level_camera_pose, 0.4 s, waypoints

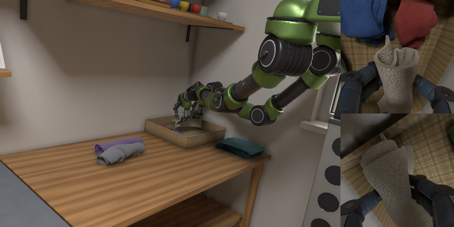R 205 430 1817, -21 96 20, 41 27 -87, 15, tips 0 -16 145, 12 15 146, -12 18 147. L 112 428 1693, -10 94 33, -74 -29 60, 15, tips 0 17 145, 12 -15 146, -12 -16 146. Base. Camera 533, 3 23 97, 99 -13 0
R551607704479596520541527413015t500500500i500500500m500500500 L528607673490594533426471560015t500500500i500500500m500500500 B500500500

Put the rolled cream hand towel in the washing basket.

R547612708477595521540528413000t500508497i500494498m500493498 L527611673489593534425470559000t500492497i500505498m500506498
